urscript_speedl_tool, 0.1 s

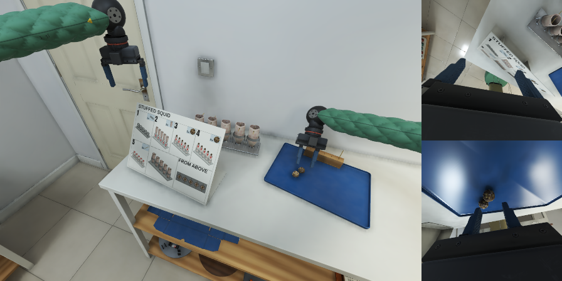R 406 582 556, -24 78 -58, 92 0 -39, 45. L -298 265 655, 0 100 0, 100 0 0, 110. Base. Camera 639, 0 63 77, 100 0 0

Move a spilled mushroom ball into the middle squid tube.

speedl(in_tool([0.000, 0.000, 0.000, 0.00, 0.00, 0.00]), a=5) # right
rq_move(150) # right
speedl(in_tool([0.000, 0.000, 0.000, 0.00, 0.00, 0.00]), a=5) # left
rq_move(0) # left
set_base([0.000, 0.000, 0.00])
